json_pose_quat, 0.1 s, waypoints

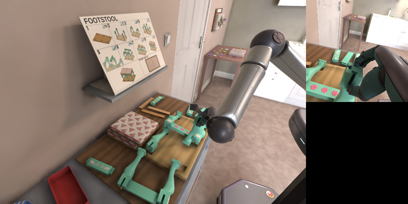R 525 74 207, 38 -43 -82, -32 -89 32, 36, tips 15 18 124, 24 69 125, 7 69 126, -10 43 56, -22 42 51. Base. Camera 544 661 659, 30 -78 -55, -93 -36 1
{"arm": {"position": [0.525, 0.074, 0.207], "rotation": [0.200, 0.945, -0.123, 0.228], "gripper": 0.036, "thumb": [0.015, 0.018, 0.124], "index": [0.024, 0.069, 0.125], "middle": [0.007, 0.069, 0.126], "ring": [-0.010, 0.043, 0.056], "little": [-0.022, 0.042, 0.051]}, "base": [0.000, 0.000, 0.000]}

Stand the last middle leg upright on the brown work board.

{"arm": {"position": [0.527, 0.070, 0.227], "rotation": [0.176, 0.916, -0.277, 0.229], "gripper": 0.021, "thumb": [0.011, 0.053, 0.113], "index": [0.023, 0.052, 0.120], "middle": [0.006, 0.055, 0.120], "little": [-0.021, 0.041, 0.051]}}
